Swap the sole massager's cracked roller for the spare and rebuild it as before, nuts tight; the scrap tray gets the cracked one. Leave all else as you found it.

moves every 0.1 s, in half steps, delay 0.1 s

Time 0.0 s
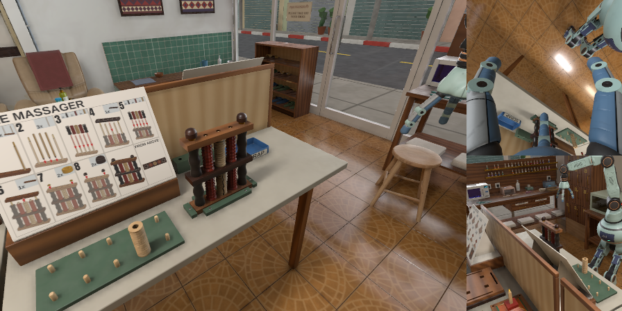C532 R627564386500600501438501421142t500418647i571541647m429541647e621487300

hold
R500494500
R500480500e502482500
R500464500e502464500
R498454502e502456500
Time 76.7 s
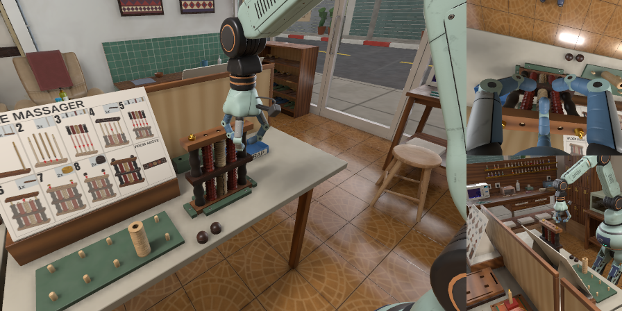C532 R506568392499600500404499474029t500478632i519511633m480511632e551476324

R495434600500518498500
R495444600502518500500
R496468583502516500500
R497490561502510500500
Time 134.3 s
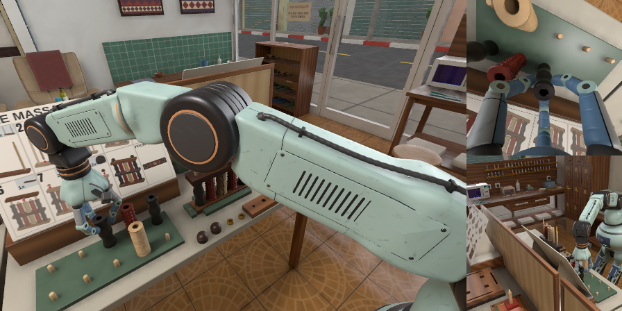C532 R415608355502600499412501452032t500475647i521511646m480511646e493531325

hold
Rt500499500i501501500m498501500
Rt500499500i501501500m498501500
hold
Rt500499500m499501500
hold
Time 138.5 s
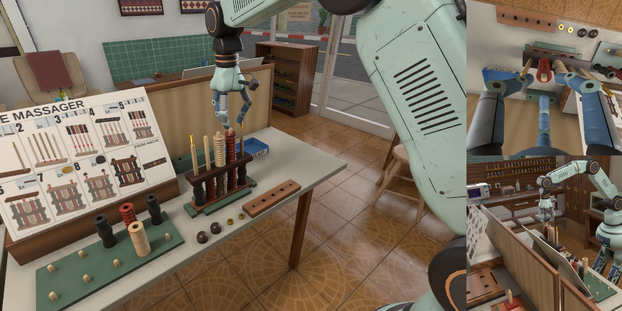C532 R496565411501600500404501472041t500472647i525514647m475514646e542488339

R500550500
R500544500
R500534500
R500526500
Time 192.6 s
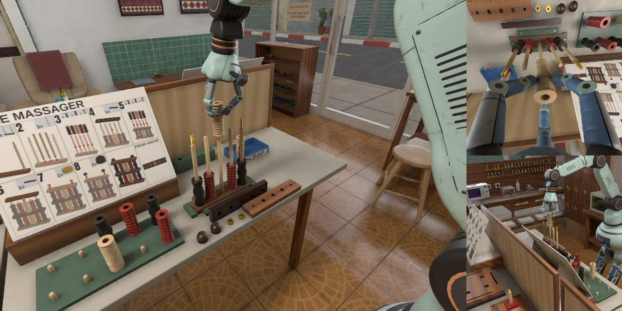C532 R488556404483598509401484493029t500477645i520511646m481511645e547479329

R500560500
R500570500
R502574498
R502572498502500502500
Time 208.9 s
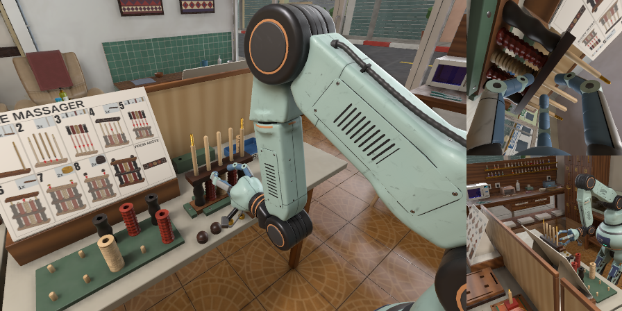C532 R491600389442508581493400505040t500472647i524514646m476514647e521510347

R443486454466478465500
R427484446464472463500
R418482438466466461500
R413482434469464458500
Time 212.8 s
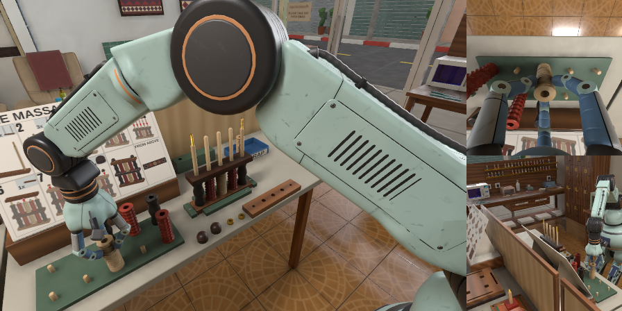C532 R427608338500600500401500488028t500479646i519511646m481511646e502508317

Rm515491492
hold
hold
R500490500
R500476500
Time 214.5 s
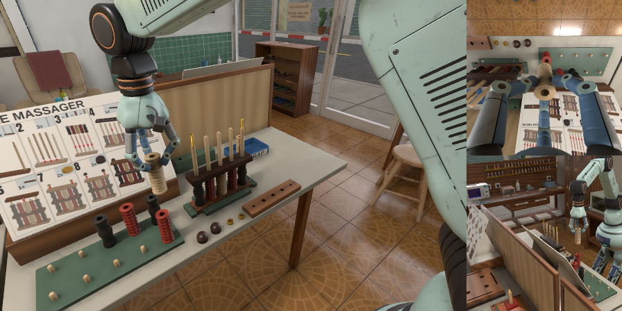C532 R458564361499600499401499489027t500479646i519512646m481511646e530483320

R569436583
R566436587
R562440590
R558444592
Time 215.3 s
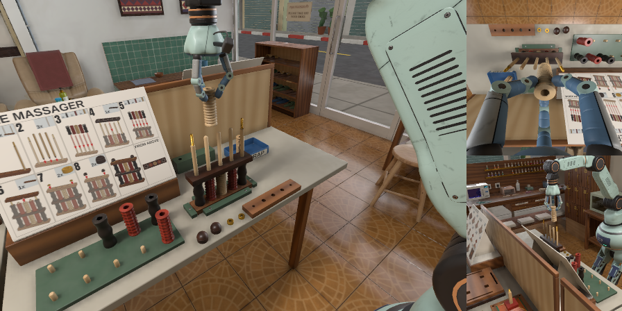C532 R487541401500600499401500489027t500479646i519512646m481511646e540485333

R516534526
R505542509i485490492m515492492
R500528500
R500510500
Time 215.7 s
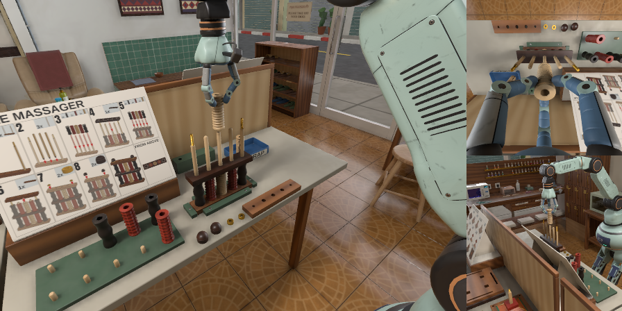C532 R489548404500600499401500489027t500479646i519511646m481511646e541486335

R500500500
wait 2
R498502500
R496506501
R496510503500500498500
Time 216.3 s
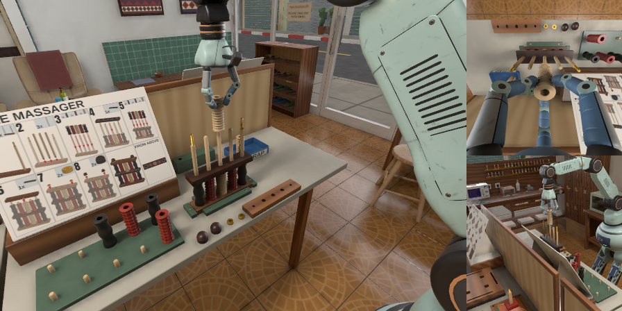C532 R488549404500600500401500489027t500479646i520511646m481511646e540486335

R496512503
R496512501
R498510500
R500510500
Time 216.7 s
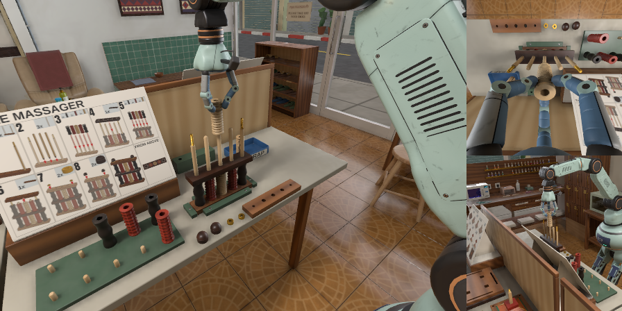C532 R488551405501600500401501489027t500479646i520511646m481511646e540487336

R500510500
R500508500
hold
hold
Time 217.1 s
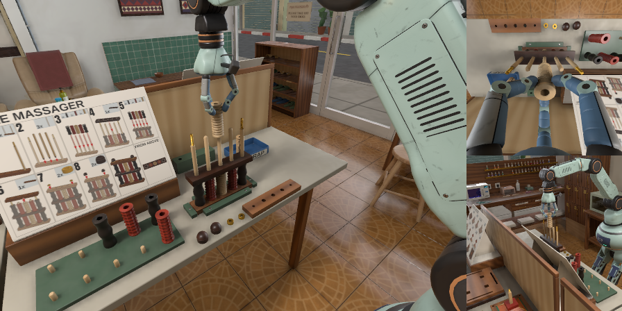C532 R488553405501600499401501489027t500479646i520511646m481511646e540487336

R500504500
R500526500
R500550500
R502570500
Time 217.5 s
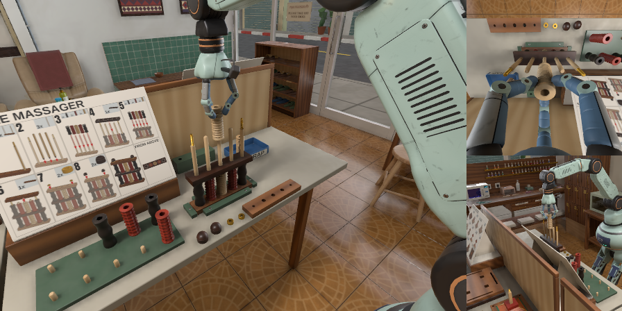C532 R488557404501600500401501489027t500479646i520511646m481511646e539487336

R502580500
R500574500
R500562500
R500544500
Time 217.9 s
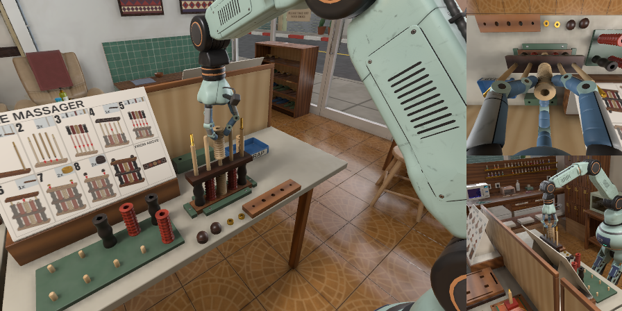C532 R488575405501600499401501489027t500479646i520511646m482511646e538489339

R502528500t500509496i488493494m510494495
R502514500t500503499i496498499m504498499
R500506500t500499500i501501500m499501500
Rt500497500i503502500m497502500
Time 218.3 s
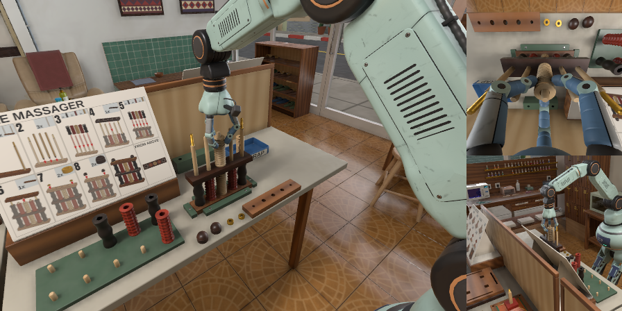C532 R488578405501600500401501489029t500478646i521512646m481511646e537490339

Rt500496500i504502500m496502500
hold
Rt500497500i501501500
Rt500498500
Rt500498500i500501500m499501500
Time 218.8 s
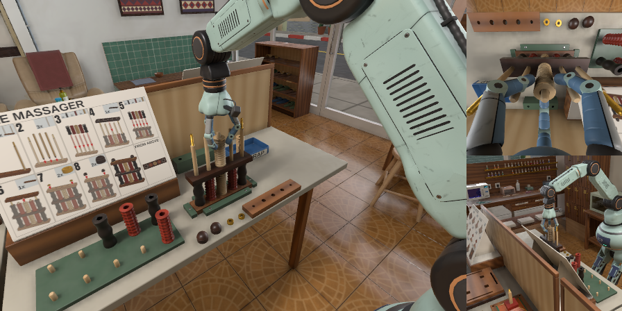C532 R488579405501600500401501489038t500473646i524514646m477513646e537490339

hold
Ri501500500m499501500
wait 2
R500480500
R500458500
R500444500
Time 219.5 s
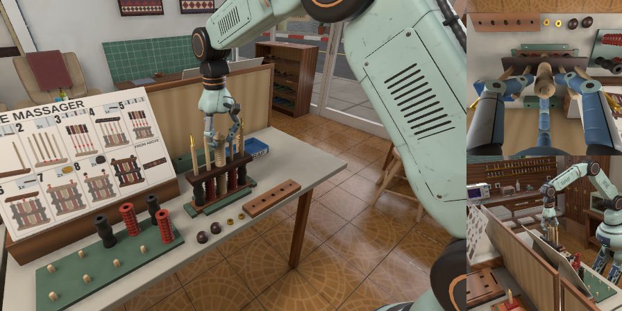C532 R488574405501600500401501489040t500472646i525514646m476514646e538489338

R498438498
R497428492500498500500
R493424483500494500500
R487442466500494500500
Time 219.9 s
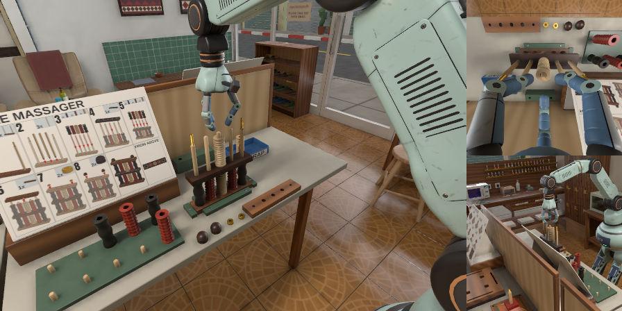C532 R488561403501600500401501488040t500472646i525514646m476514646e539487336

R480468444500494500500
R472502423500492500500
R464530406500492500500
R455548402498494500500
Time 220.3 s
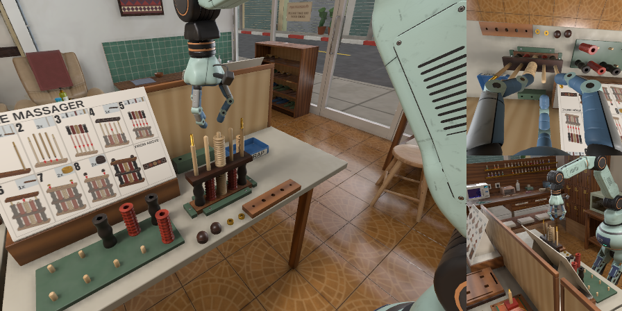C532 R481558387501600501402501482040t500472646i525514646m476514646e541481326

R448554407498494500500
R439556416500494500500
R432558423500494500500
R425562434498492500500
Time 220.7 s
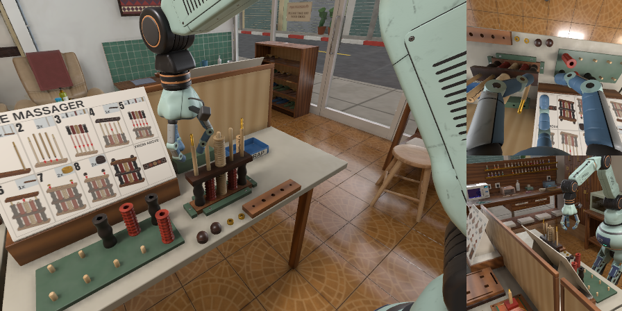C532 R468570368501600501403501477040t500472646i525514646m476514646e535481322

R425570445498492502500
R437580457498494502500
R453586469500494502500
R476576485500496502500
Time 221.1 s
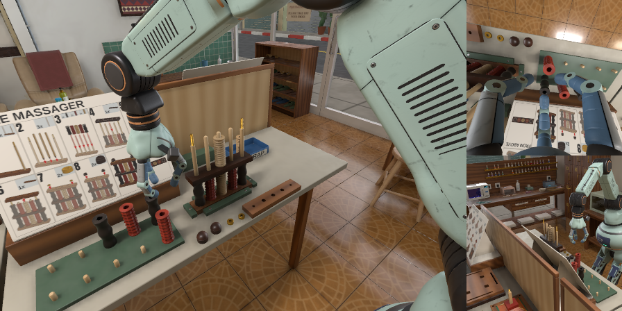C532 R455587359501600500404501472040t500472646i525514646m476514646e524489322

R493558495
R500528500
R500510502
hold
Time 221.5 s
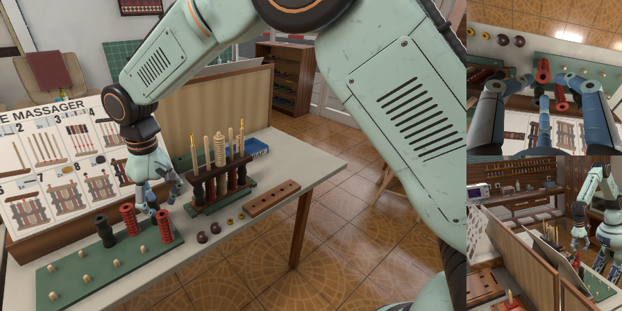C532 R453595358500600500404500472040t500472646i525514646m476514646e521491323

hold
hold
R500522500
R500544502
R500548502
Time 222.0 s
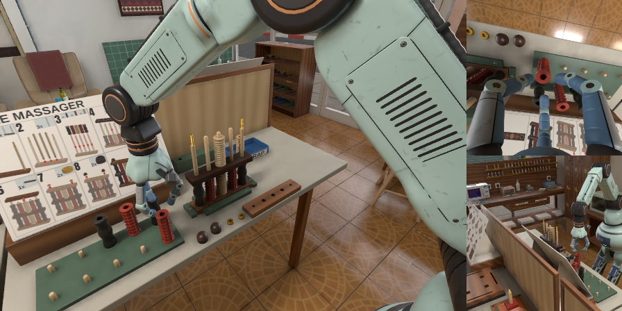C532 R453597358500600500404500472040t500472646i525514646m476514646e520492324

R500542502
R500534500
R500526500
R500514500
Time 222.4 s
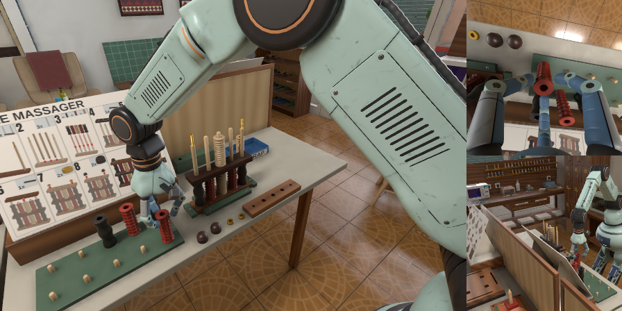C532 R453606358500600500404500472040t500472646i525514646m476514646e517496326

hold
hold
Rt500505500i496498500m503498500
R500500500
Rt500505500m503498500
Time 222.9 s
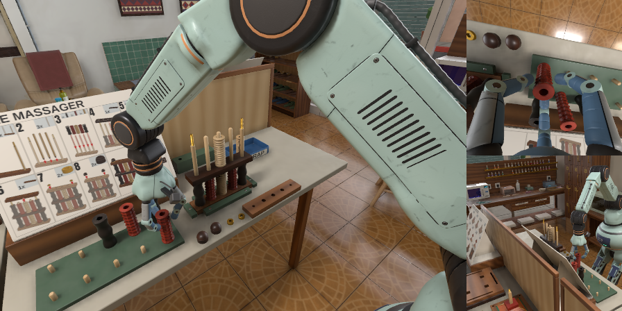C532 R453608358500600500404500472039t500473646i524513646m476514646e517496326

Rt500505500i496498500m503498500
Ri496498500m503498500
Rt500499500i500501500m501499500
Rt500504498i495497498m506497498
Rt500510495i488493494m512493494
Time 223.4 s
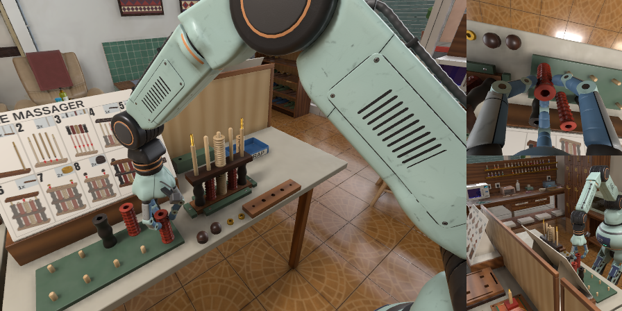C532 R453608358500600500404500472031t500477647i521512647m479512647e517496326

Rt500514494i484490492m516491492
hold
hold
hold
R500490500
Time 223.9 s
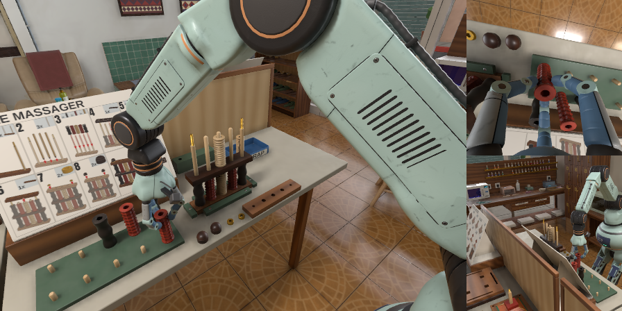C532 R453608358500600500404500472027t500479646i519511646m481512646e517496326

R500478500
R500460500
R502442502
R511424506
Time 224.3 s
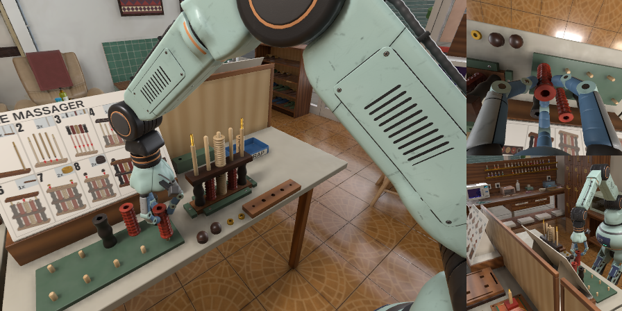C532 R453602358500600500404500472027t500479646i519511646m481512646e518494325

R522412515
R541408528
R559412540
R570420548
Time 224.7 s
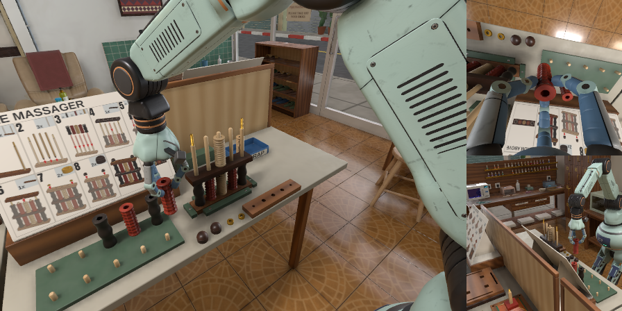C532 R460583363500600500404500472027t500480646i519511646m481512646e527487323

R573428552
R572430560
R566432565
R561432572
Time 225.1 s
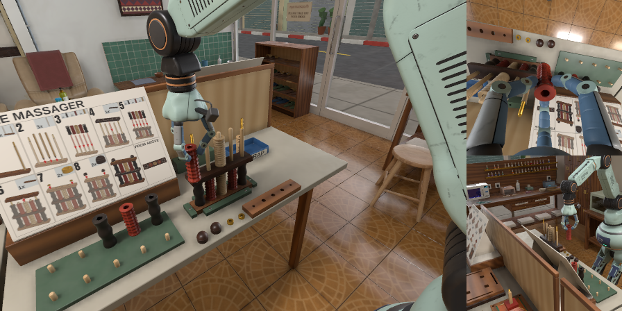C532 R476567375500600500404500472027t500480646i519511646m481512646e539480322

R556434577
R549434584
R543436587500498500500
R541444587
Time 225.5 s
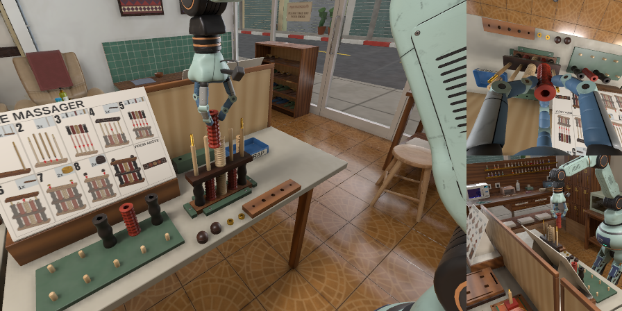C532 R488552392500600500404500471027t500480646i519511646m481512646e544479326

R539452585
R531472570
R522496549
R512518526
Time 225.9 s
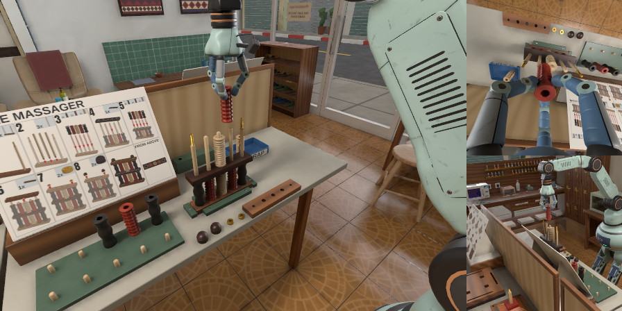C532 R496544409500600500404499471027t500480646i519511646m481512646e543486337

R503528510
R500522500
hold
R500502500
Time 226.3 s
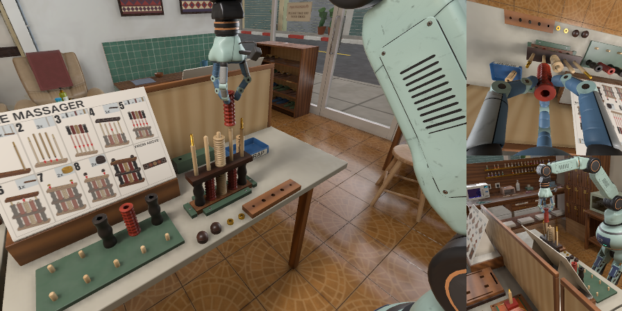C532 R496548410500600500404500471027t500480646i519511646m481512646e543486338

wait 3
R500502500
R502506500
R504510499498500502500
R504510499
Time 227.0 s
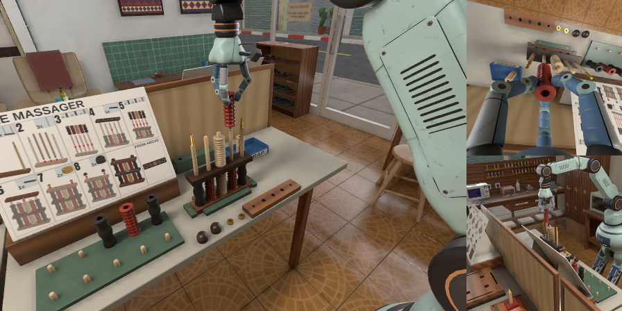C532 R497549410500600500404500471027t500480646i519511646m481512646e544486338

R502510500
R500512500
R500512500
R500510500
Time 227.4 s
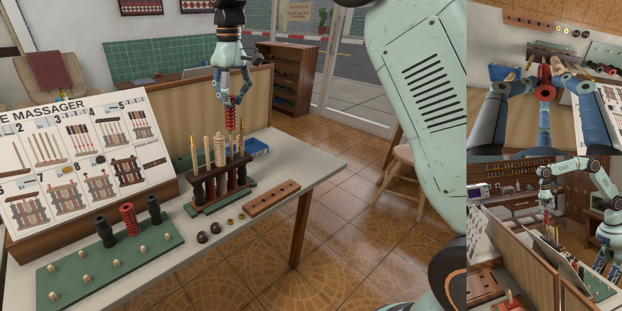C532 R497551410499600499404499471027t500480646i519511646m481512646e544486338

R500508500
hold
hold
hold
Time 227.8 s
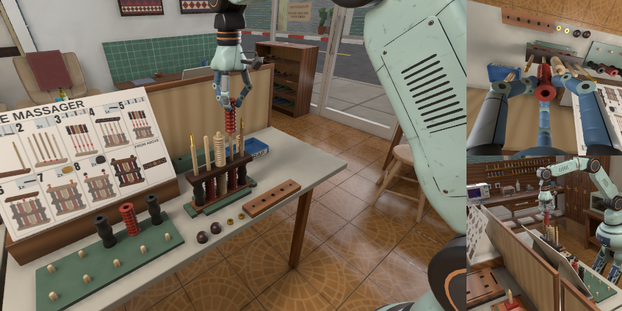C532 R497553410499600499404499471027t500480646i519511646m481512646e544486338

R500526498
R500554498
R500574500t500511496i485490492m514490493
R502578500
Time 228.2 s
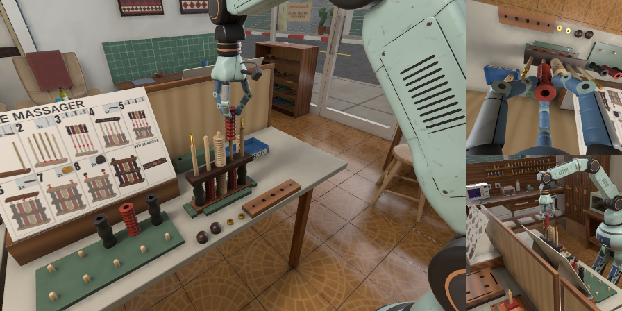C532 R497561410499600499404499471027t500479646i519511646m481512646e543486338

R502574498
R500560498
R500544498
R500528500t500509496i489493495m511494495
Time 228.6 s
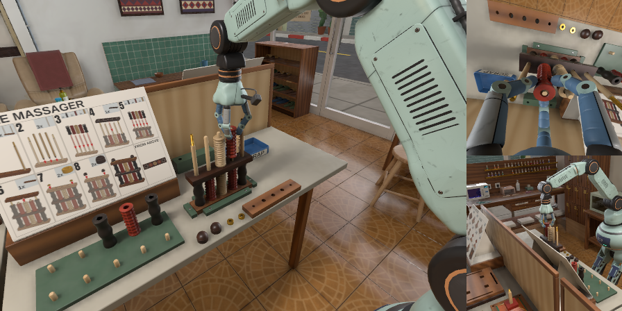C532 R497575410499600499404499471027t500479646i519511646m480511646e542488340

R500514500t500503499i496498499m504498499
Rt500499500i501500500m499500500
Rt500497500i503501500m497501500
Rt500495500i504502500m496502500
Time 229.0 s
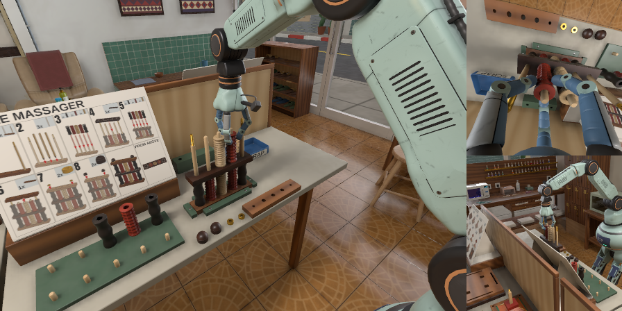C532 R497578410499600499404499471031t500477647i521511646m478512646e541489341

hold
hold
Rt500498500i501501500m500501500
Ri501501500m500501500
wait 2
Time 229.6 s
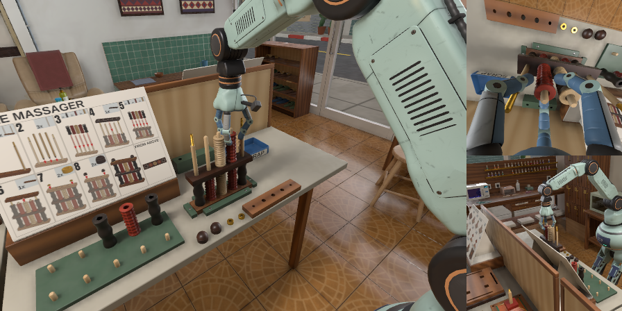C532 R497578410499600499404499471039t500472647i524513646m476514646e542489341

R500472500
R500444500
R500428500
R500426500
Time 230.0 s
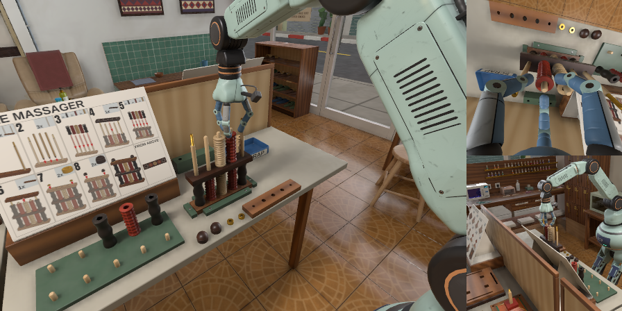C532 R497570410499600500404499471040t500472647i524514646m476514646e542488340

R491430491
R476442477498498500500
R452464451498494500500
R429486430500494500500
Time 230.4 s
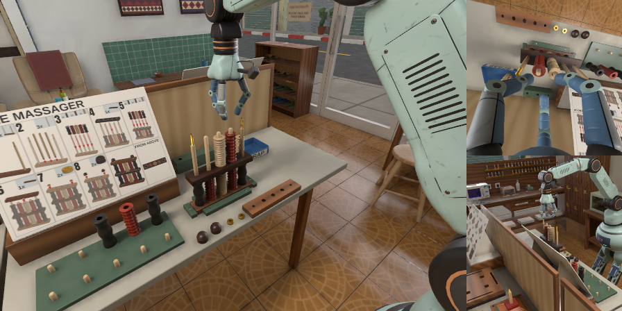C532 R494556407498600499405498470040t500472647i524514646m476514646e543485337

R417506417500494500500
R414520414500494500500
R411526416500494500500
R407528421500494500500
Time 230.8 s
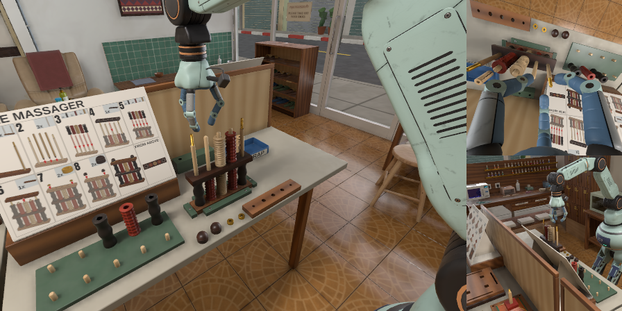C532 R473559387499600500406499465040t500472647i524514646m476514646e536484328

R404530425500494500500
R399528430500494500500
R395528437498494500500
R394528443498494502500
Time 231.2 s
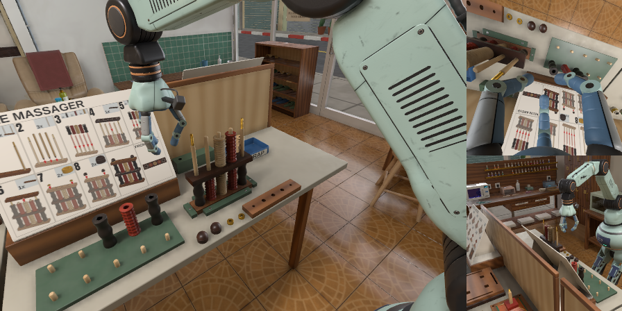C532 R454564373500600500408500461040t500472647i524514646m476514646e527488326

R391530448500494502500
R390534452500494500500
R394546455500494502500
R403560460500494502500
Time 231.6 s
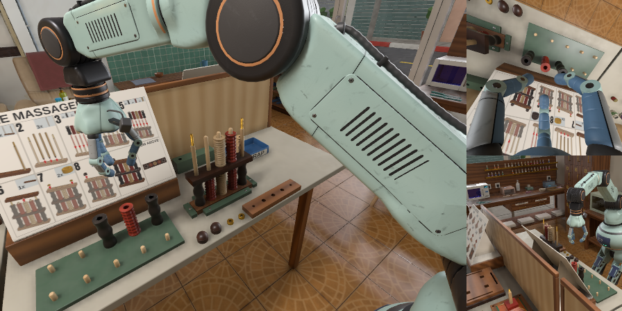C532 R430571362501600500410500457040t500472647i524514646m476514646e510503325

R423580469500494502500
R446594478500494502500
R472580488
R490560498
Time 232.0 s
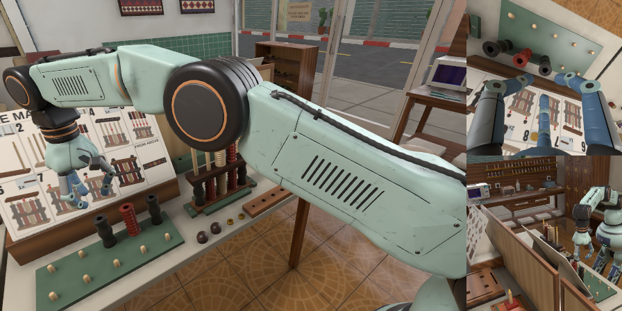C532 R415589355500600500412500453040t500472647i524514646m476514646e496523324

R498532502
R500510502
hold
hold
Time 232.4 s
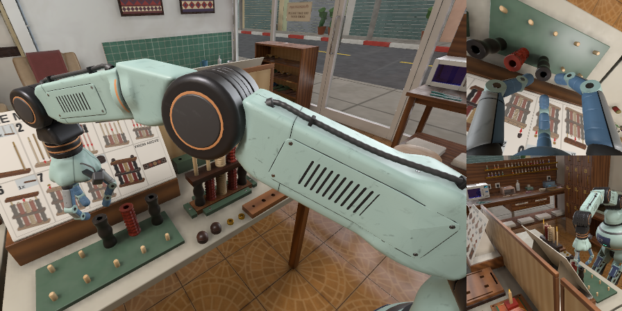C532 R415595355500600500412500453040t500472647i524514646m476514646e495525324

hold
R502524500
R504546499500498498500
R504552499
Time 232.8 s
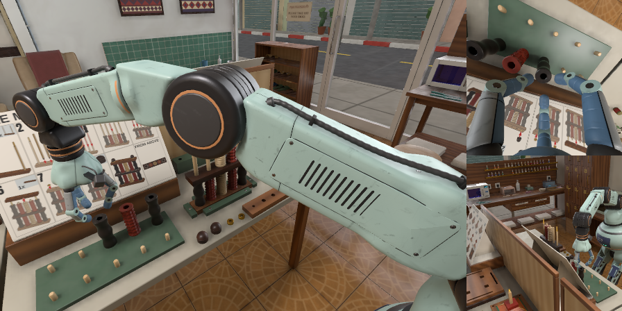C532 R415598355500600500412500453040t500472647i524514646m476514646e495525324

R502544500
R502536498
R502528498
R500514500
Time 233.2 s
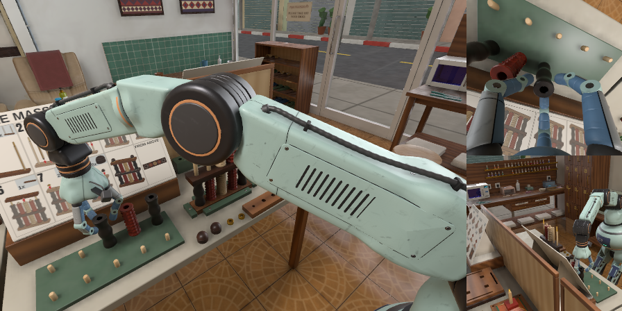C532 R415607355500600500412500452040t500472647i524514646m476514646e494528324

hold
hold
R500500500t500505500i496498500m504498500
hold
R500502500t500505500i496498500m504498500
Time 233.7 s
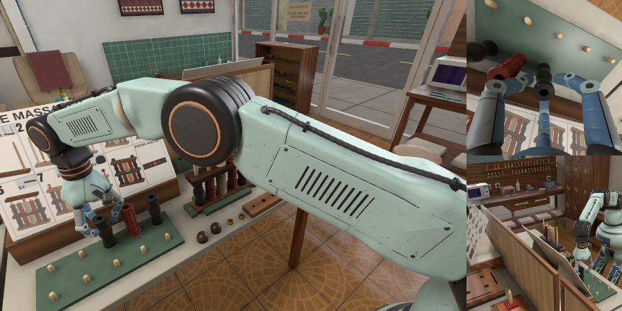C532 R415608355500600500412500452039t500473647i524513646m476514646e494528324

Rt500505500i496498500m504498500
Rt500503499i497499499m502498499
Rt500507497i491495496m508495496
Rt500511495i486491493m514491493
